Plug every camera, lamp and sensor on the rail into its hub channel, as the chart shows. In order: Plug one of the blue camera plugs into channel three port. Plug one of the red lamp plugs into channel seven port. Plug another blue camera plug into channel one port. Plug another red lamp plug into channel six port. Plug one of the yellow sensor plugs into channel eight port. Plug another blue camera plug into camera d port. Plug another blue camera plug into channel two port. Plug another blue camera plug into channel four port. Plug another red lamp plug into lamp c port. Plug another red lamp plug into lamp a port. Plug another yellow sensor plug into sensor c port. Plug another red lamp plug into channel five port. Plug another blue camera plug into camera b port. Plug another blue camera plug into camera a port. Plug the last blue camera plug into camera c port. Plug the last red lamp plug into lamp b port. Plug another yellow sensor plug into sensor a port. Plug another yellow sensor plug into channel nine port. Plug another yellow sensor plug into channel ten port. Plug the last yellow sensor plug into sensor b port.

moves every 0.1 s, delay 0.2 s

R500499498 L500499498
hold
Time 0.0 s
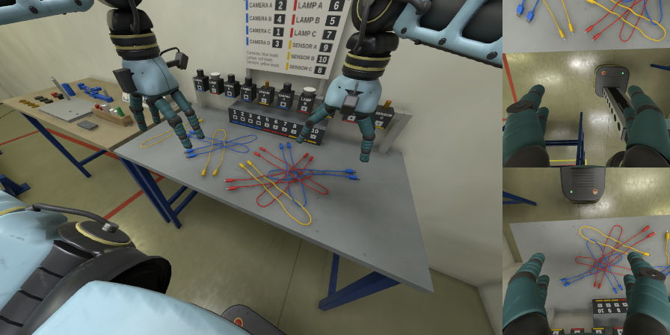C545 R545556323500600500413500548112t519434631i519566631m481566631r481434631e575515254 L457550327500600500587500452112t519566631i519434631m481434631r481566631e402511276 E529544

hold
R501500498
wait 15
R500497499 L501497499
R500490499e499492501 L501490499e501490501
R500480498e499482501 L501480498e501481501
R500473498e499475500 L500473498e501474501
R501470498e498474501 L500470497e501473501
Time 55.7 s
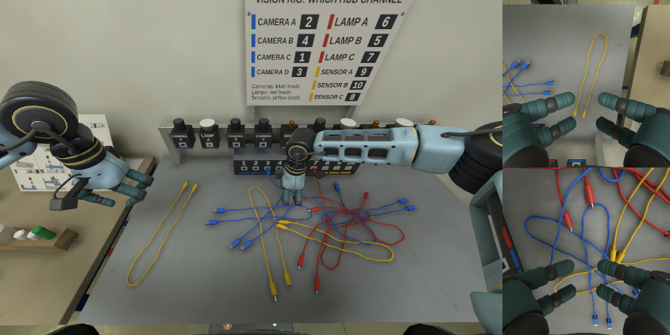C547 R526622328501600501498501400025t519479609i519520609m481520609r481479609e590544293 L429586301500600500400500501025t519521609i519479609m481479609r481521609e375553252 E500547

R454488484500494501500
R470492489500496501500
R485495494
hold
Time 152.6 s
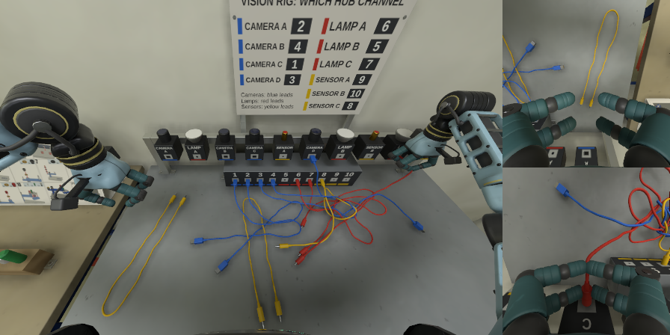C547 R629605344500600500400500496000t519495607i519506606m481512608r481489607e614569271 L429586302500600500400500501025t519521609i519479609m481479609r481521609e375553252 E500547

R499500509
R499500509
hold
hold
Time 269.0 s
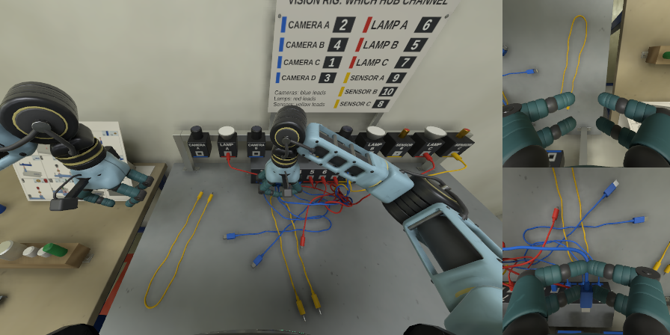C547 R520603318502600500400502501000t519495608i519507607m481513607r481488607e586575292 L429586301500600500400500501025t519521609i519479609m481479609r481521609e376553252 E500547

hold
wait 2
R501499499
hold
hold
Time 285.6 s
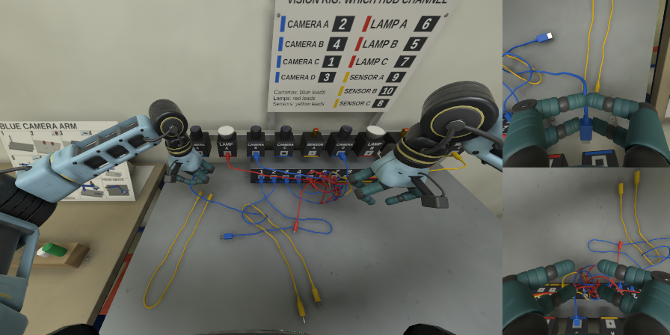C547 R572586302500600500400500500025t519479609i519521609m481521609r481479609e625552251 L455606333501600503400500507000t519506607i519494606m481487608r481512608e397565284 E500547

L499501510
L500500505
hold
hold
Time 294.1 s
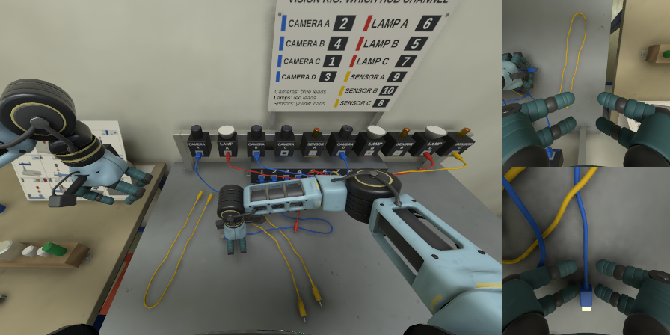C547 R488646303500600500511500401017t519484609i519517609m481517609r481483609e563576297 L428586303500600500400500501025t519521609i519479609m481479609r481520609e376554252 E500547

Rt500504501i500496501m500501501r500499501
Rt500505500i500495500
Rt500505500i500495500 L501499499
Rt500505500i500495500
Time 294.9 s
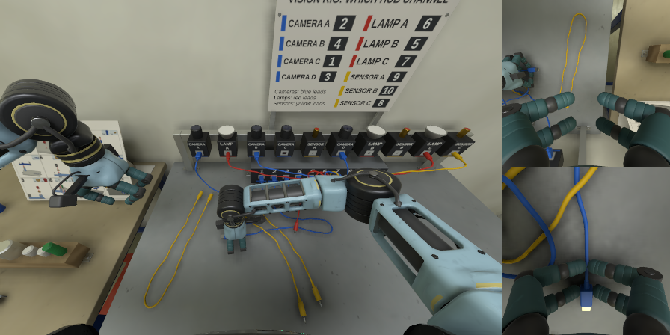C547 R488646303500600500511500401000t519493609i519509609m481516609r481484609e563576297 L428586303500600500400500501025t519521609i519479609m481479609r481520609e376554252 E500547

R501501500t500512488i500481482m500480484r500520484
R501497500m500482485r500518485
R501493499t500511491i500483485
R501486499i500484485
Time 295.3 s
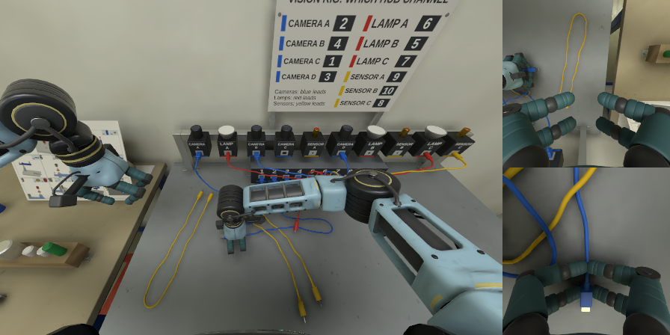C547 R488647303500600500511500401000t519495607i519506608m481513608r481487608e563576297 L428586303500600500400500501025t519521609i519479609m481479609r481520609e376554252 E500547

R501481499
R501480499
R501482499
R501488499
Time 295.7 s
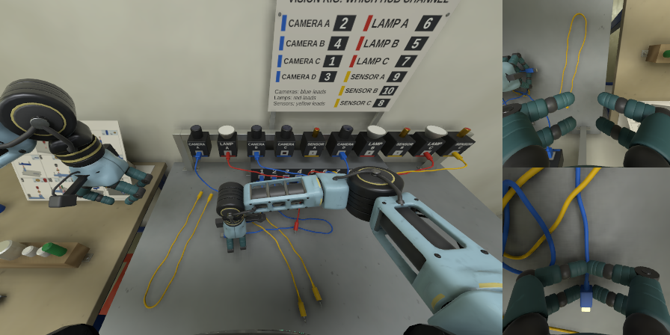C547 R488642303500600500511500401000t519495607i519506608m481513608r481487608e564574298 L428586303501600500400501501025t519521609i519479609m481479609r481520609e376554252 E500547

hold
hold
hold
hold
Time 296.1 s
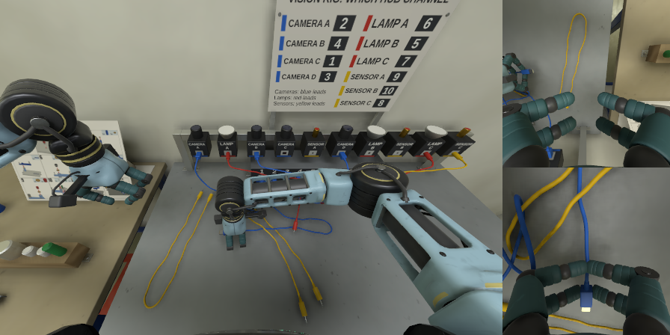C547 R488638302500600500511500401000t519495607i519506608m481513608r481487608e564572298 L428586303501600500400501501025t519521609i519479609m481479609r481520609e376554252 E500547

R506489500500507500500
R512476501500515500500
R519458503501524500500
R525447504500532500500
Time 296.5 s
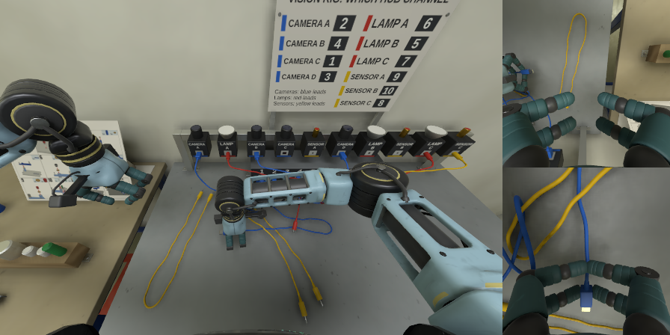C547 R489636303500600500506500400000t519495607i519506608m481513608r481487608e566571298 L428586303501600500400501501025t519521609i519479609m481479609r481520609e376554252 E500547

R530443506500538499500
R533446508500541499500
R536457512500542499500
R538468515499543499500
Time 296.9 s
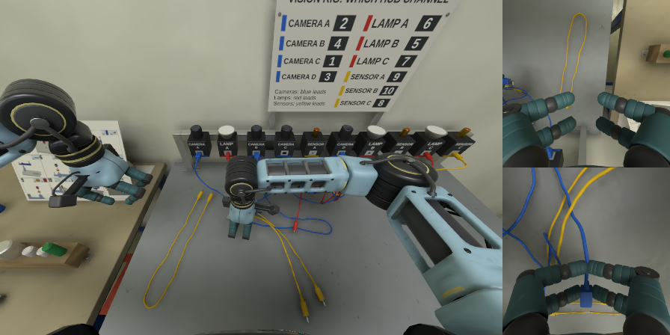C547 R498618305499600501467500406000t519495607i519506608m481513608r481487608e576564298 L428586303501600500400501501025t519521609i519479609m481479609r481520609e376554252 E500547

R539476517499544499500
R540480518499544500500
R541483521500544500500
R541486525500543499500
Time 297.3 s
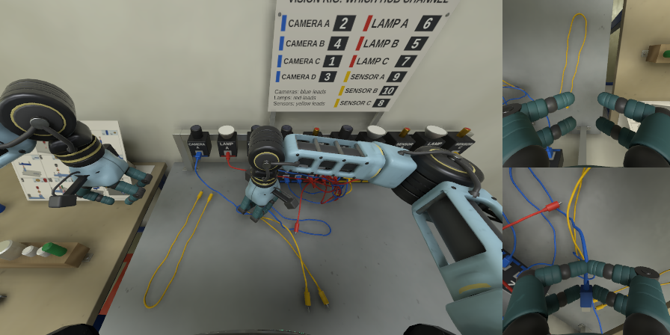C547 R511607310500600500424500435000t519495607i519506608m481513608r481487608e587560295 L428586303501600500400501501025t519521609i519479609m481479609r481520609e376554252 E500547

R540491535500541499500
R537497544500537499500
R527505548500524499500
R515511544
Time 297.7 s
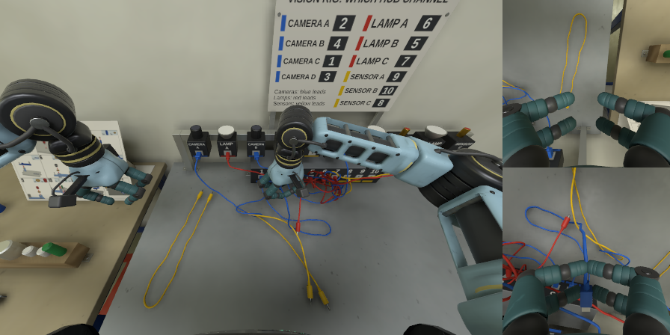C547 R525602321500600500402500483000t519495607i519506608m481513608r481487608e595559291 L428586303501600500400501501025t519521609i519479609m481479609r481520609e375554252 E500547

R506510533
R502506522502500500500
R500502511
R500500504
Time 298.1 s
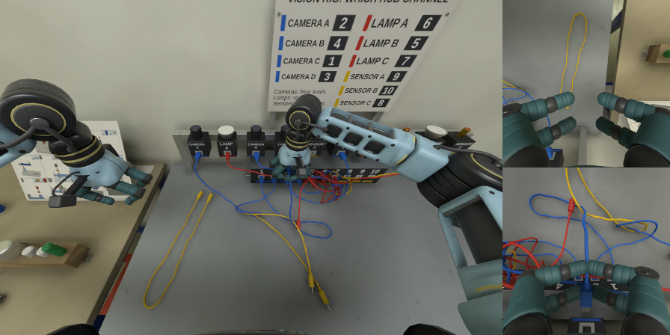C547 R531605335500600499400500498000t519495607i519506608m481513608r481487608e592559292 L428586303500600500400500501025t519521609i519479609m481479609r481520609e375554252 E500547

R500500501
hold
hold
hold
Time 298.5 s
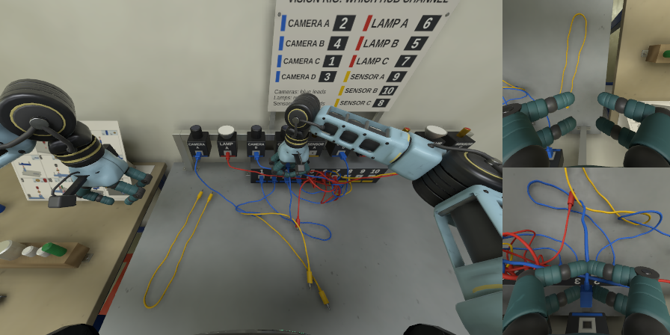C547 R530606338500600500400500498000t519495607i519506608m481513608r481487608e592559292 L428586303500600500400500501025t519521609i519479609m481479609r481520609e375554252 E500547

hold
R500497505
R499496512
R499496514
R500498513
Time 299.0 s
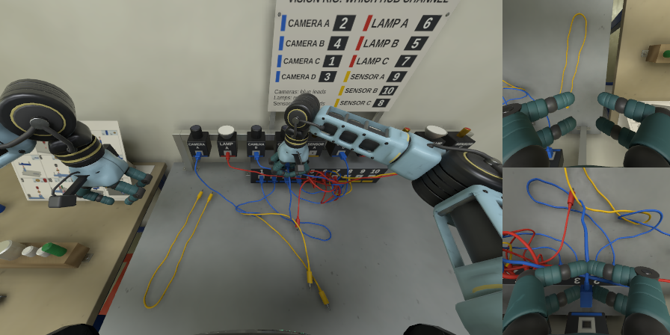C547 R530605339500600500400500498000t519495607i519506608m481513608r481487608e590559293 L428586303500600500400500501025t519521609i519479609m481479609r481520609e375554252 E500547

R501499510
R501499508
R501499507
R501499506
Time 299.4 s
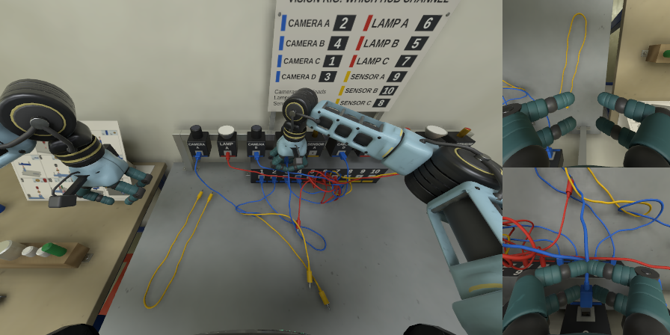C547 R530605344500600500400500498000t519495607i519506608m481513608r481487608e588558294 L428586302500600500400500501025t519521609i519479609m481479609r481520609e376554252 E500547

R500499504
hold
R501500501
hold
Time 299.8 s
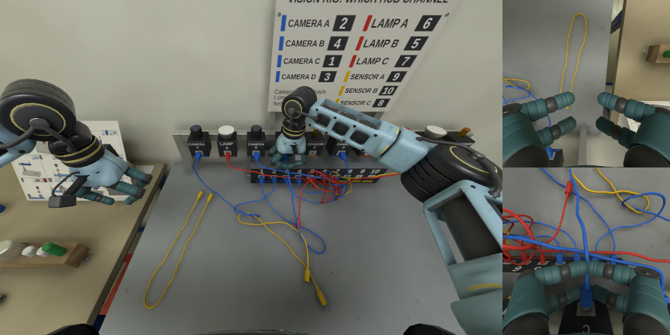C547 R530604346500600500400500498000t519495607i519506608m481513608r481487608e587558295 L428586303500600500400500501025t519521609i519479609m481479609r481520609e376554252 E500547

hold
R501500503
R501500506
R501500509
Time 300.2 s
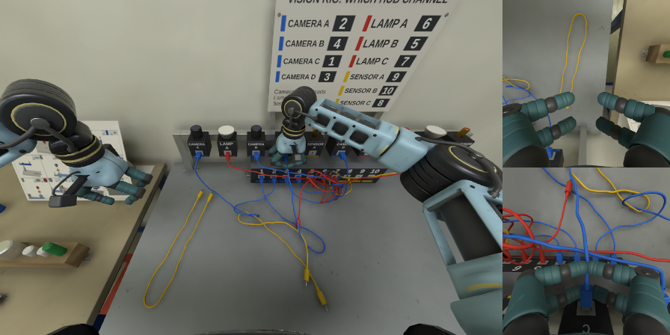C547 R530605346500600501400500498000t519495607i519506608m481513608r481487608e587558295 L428586303500600500400500501025t519521609i519479609m481479609r481520609e376554252 E500547

R501500510
R501500509
R501500508
hold
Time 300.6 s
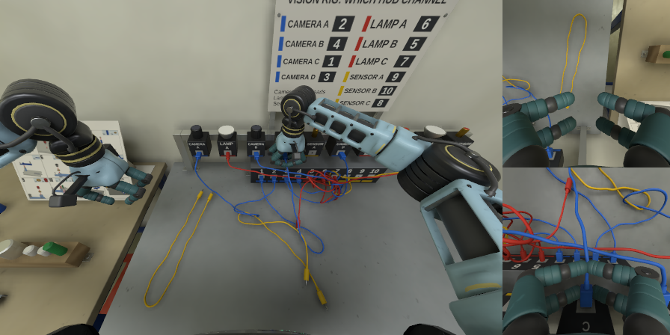C547 R530605349500600501400500498000t519495607i519506608m481513608r481487608e585558297 L428585303500600500400500501025t519521609i519479609m481479609r481520609e376554253 E500547

hold
hold
hold
R501500502t500509493i500486487m500484487r500516487
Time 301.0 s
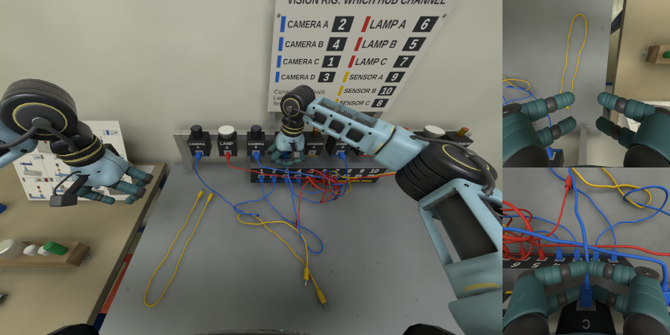C547 R530605350500600501400500497000t519495607i519506608m481513608r481487608e585558297 L428586303500600500400500501025t519521609i519479609m481479609r481520609e376554254 E500547

R501498498t500500497i500495494m500492494r500508494
R501490491t500489501i500508500m500503500r500497500
R500480481499499500500t500485502i500514502m500508502r500492502
R498472462499490500500t500485502i500516502m500508501r500492501
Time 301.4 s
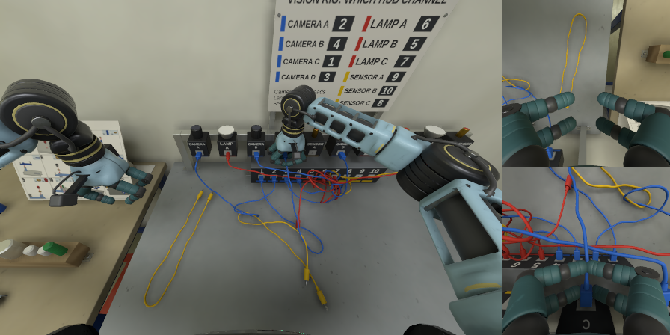C547 R530604348500600501400500498000t519492607i519507607m481514608r481486608e586558295 L428586303500600500400500501025t519521609i519479609m481479609r481520609e376554252 E500547

R497471445499479500500t500492501i500510501e522488490
R496480440499468500500t500498500i500504500m500502500r500498500e521493489
R495492445499460500500
R495504457498456499500
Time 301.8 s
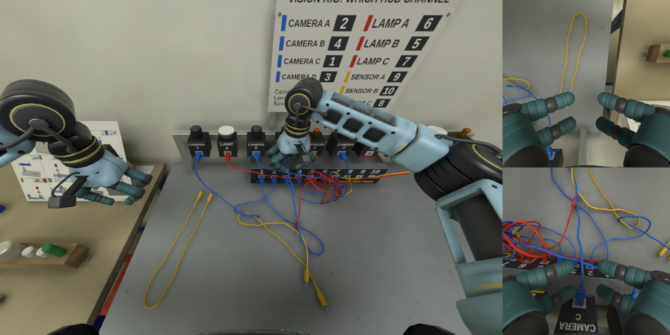C547 R529595332500600501403500477026t519479609i519521609m481521609r481479609e593555292 L428586302501600500400501501025t519521609i519479609m481479609r481520609e375554252 E500547

R496509468498454499500
R497511476498454500500
R497512480499454500500
R497513481499454500500
